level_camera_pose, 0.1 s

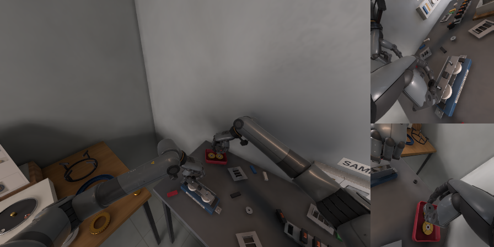R 186 495 498, 0 100 1, -90 0 44, 11, tips 17 27 123, 25 64 125, 6 45 64, -14 43 56. L 40 530 350, 1 100 0, -97 1 -25, 7, tips 17 -29 107, 25 -60 109, 6 -45 65, -13 -41 59. Base. Camera 620, 0 54 84, 100 0 0
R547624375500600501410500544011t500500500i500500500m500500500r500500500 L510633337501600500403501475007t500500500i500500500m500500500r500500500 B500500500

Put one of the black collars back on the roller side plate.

R547624375500600501410500544000t502509498i499490497 L510633337501600500403501475000t501498499i500503499
